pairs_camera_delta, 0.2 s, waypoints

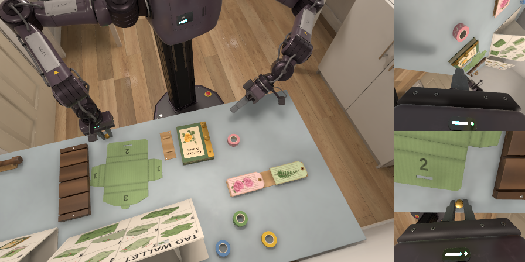R -358 17 956, 3 47 88, -94 31 -13, 19. L 137 -80 883, -71 60 38, -21 33 -92, 0. Base. Camera 849, -4 -47 -88

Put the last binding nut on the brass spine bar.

R: position x=+5 y=-3 z=-11 rotation rx=-0.6 ry=+0.8 rz=-1.0 grip=-19 | L: position x=+0 y=+0 z=+0 | base forward=+0 left=+0 turn_left=+0.0
